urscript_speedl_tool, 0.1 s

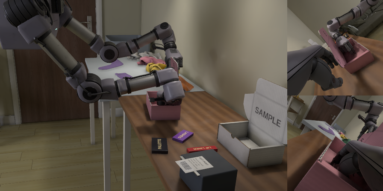R 89 494 1246, -5 93 37, -13 -37 92, 0, tips 15 49 121, 21 54 126, 5 49 122, -12 43 56, -28 40 51. L 147 376 1425, 7 97 -23, -14 24 96, 37, tips 15 -21 124, 23 -72 125, 5 -73 125, -11 -40 66, -27 -38 59. Base. Camera 508, 1 32 95, 100 -3 0

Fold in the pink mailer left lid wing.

speedl(in_tool([0.000, 0.000, 0.000, 0.00, 0.00, 0.00]), a=5) # right
rq_move(255) # right
set_thumb([0.000, 0.000, 0.000]) # right
set_index([0.000, 0.000, 0.000]) # right
set_middle([0.000, 0.000, 0.000]) # right
set_ring([0.000, 0.000, 0.000]) # right
set_little([0.000, 0.000, 0.000]) # right
speedl(in_tool([0.102, -0.022, 0.023, 0.34, -0.52, -0.17]), a=5) # left
rq_move(157) # left
set_thumb([0.000, 0.000, 0.000]) # left
set_index([0.000, 0.000, 0.000]) # left
set_middle([0.000, 0.000, 0.000]) # left
set_ring([0.000, 0.000, 0.000]) # left
set_little([0.000, 0.000, 0.000]) # left
set_base([0.000, 0.000, 0.00])
